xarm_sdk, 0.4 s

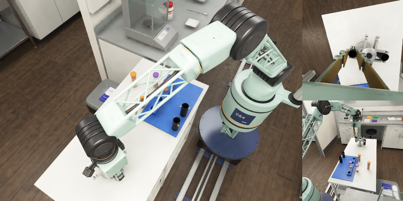R 868 -407 143, -1 0 -100, -29 -96 0, 36. Base. Camera 992 -169 982, -48 -28 -83, -51 86 0
arm.set_servo_cartesian([868.1, -406.9, 143.2, -179.9, 0.4, -17.1])
arm.set_gripper_position(173)
base.move(0.0, 0.0, 0.0)

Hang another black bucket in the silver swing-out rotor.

arm.set_servo_cartesian([867.8, -406.5, 132.1, -179.9, -0.1, -17.1])
arm.set_gripper_position(131)
base.move(-0.1, 0.0, 0.0)
